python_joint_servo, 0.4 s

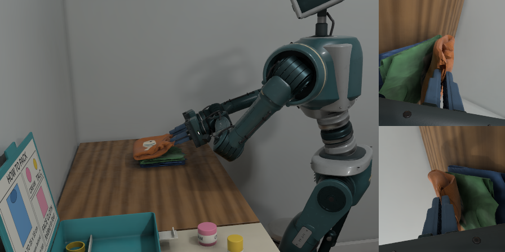R joints 59 29 -82 76 29 -10 -51, 644 -35 99, 70 61 -37, -30 -23 -93, 2. L joints 39 4 -65 81 -31 -93 -3, 573 67 99, 81 45 -38, 32 20 92, 6. Torso joints 427. Base. Camera -339 1463 579, 50 -83 -24, -86 -51 -3
right.servo_j([1.023, 0.510, -1.433, 1.318, 0.507, -0.171, -0.884])
right.gripper.move(0.002)
left.servo_j([0.687, 0.073, -1.133, 1.409, -0.537, -1.621, -0.057])
left.gripper.move(0.006)
torso.move(0.427)
base.move(0.000, 0.000, 0.000)

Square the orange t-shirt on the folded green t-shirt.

right.servo_j([0.873, 0.491, -1.306, 1.264, 0.390, -0.075, -0.918])
right.gripper.move(0.003)
left.servo_j([0.662, 0.052, -1.202, 1.315, -0.606, -1.593, 0.043])
left.gripper.move(0.004)
